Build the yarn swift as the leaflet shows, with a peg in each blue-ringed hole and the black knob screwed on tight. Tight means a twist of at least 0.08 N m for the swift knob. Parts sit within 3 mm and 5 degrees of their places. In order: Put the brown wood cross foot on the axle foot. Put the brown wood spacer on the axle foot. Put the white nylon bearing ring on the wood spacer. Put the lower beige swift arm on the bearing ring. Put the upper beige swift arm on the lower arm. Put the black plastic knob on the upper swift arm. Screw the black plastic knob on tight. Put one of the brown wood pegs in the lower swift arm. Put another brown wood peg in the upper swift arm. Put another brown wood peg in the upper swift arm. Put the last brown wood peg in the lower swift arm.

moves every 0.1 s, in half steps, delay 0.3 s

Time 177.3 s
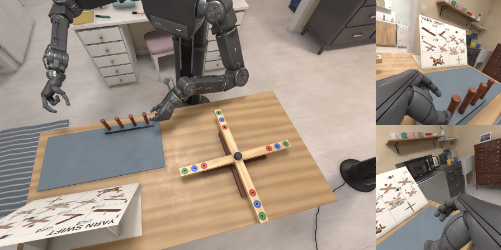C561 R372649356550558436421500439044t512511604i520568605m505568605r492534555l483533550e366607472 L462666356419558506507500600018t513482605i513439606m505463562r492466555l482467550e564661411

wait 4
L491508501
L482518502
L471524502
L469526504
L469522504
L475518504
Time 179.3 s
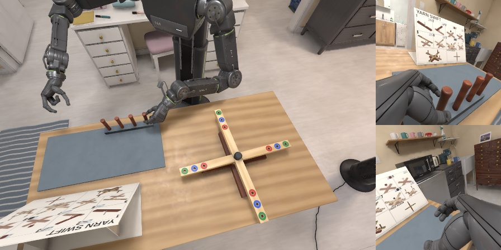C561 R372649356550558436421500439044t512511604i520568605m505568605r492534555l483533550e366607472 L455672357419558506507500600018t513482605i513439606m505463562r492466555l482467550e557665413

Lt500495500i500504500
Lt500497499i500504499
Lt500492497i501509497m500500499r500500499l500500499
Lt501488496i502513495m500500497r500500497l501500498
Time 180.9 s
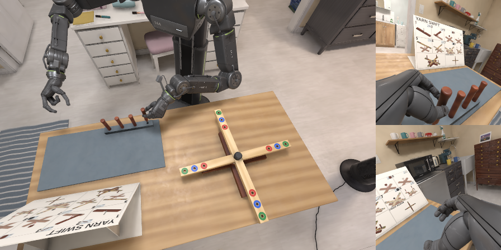C561 R372649356550558436421500439044t512511604i520568605m505568605r492534555l483533550e366607472 L455663357419558506507500600004t513473604i513450605m505463555r492467549l482466544e556664410

Lm500499499r499499499l500499499
L502496501
L504480499
L511460493500496500500
L525444479500492500500e504484472
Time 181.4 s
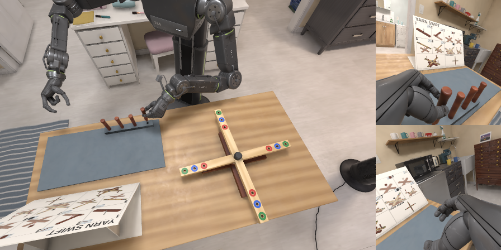C561 R372649356550558436421500439044t512511604i520568605m505568605r492534555l483533550e366607472 L455663357419558506507500600004t513473604i513450605m506462553r492465548l482465543e556664410

L542440460500486500500e512480468
L566450435500480500500e525474471
L587462413500474500500e536472477
L602474397500468500500e540472483
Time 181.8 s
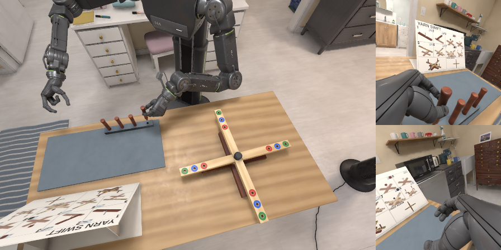C561 R372649356550558436421500439044t512511604i520568605m505568605r492534555l483533550e366607472 L457657355419558504505500600004t513473604i513450605m506462552r491465547l482464543e556663408

L611480389498466499500e540472485
L612484385498464499500e535474485
L615486384498464499500
L615486382500464500500
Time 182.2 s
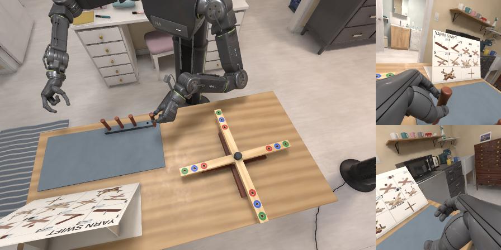C561 R372649356550558436421500439044t512511604i520568605m505568605r492534555l483533550e366607472 L470651341419558493491499600004t513473604i513450605m506462552r491465547l482464543e561659404

L615486382500464500500
L615486384500464500500
L611488387500464500500
L598500401498468499500e500482477
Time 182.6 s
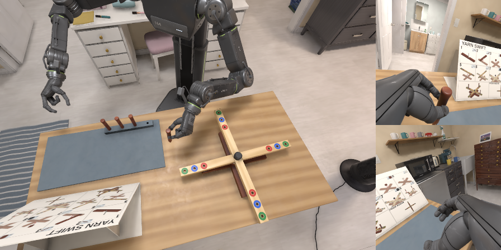C561 R372649356550558436421500439044t512511604i520568605m505568605r492534555l483533550e366607472 L488649322422558478472499596004t513473604i513450605m506462552r491465547l482464543e567655402

L581514419498472499500
L557530444498480499500
L535540468500486500500
L516532485
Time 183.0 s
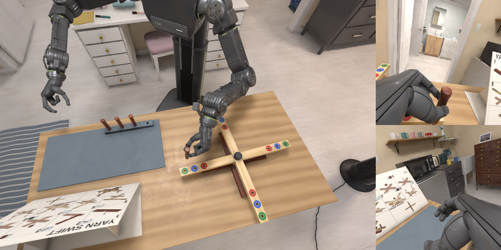C561 R372649356550558436421500439044t512511604i520568605m505568605r492534555l483533550e366607472 L504648304427558464456499590004t513473604i513450605m506462552r491465547l482464543e568651398

L508520495
hold
hold
hold
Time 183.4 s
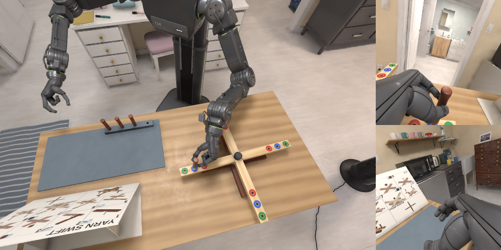C561 R372649356550558436421500439044t512511604i520568605m505568605r492534555l483533550e366607472 L510653298429558459449499586004t513473604i513450605m506462552r491465547l482464543e567651398

hold
L499502504
L499506504
L498510506
L499512504
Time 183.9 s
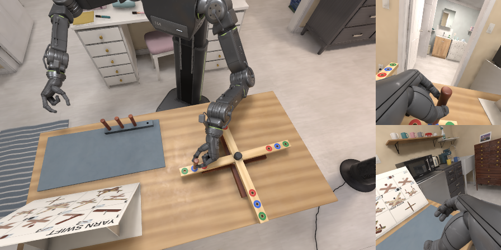C561 R372649356550558436421500439044t512511604i520568605m505568605r492534555l483533550e366607472 L510654298430558459449499586004t513473604i513450605m506462552r491465547l482464543e567652398

L499514504
L499514502
L501514503
L501514503
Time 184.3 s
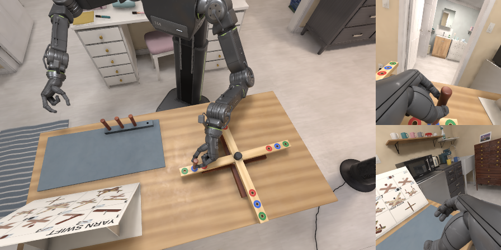C561 R372649356550558436421500439044t512511604i520568605m505568605r492534555l483533550e366607472 L510655298430558459449499586004t513473604i513450605m506462552r491465547l482464543e567652398

L501512503
L501512503
L501512503
hold
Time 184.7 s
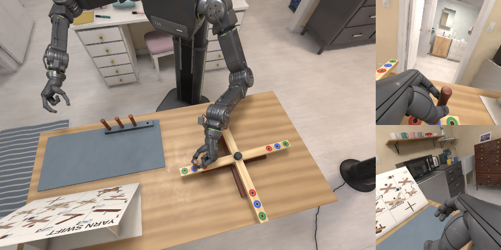C561 R372649356550558436421500439044t512511604i520568605m505568605r492534555l483533550e366607472 L510658298430558459449499586004t513473604i513450605m506462552r491465547l482464543e566653399

hold
hold
hold
Lt501492498i501507498r500499500
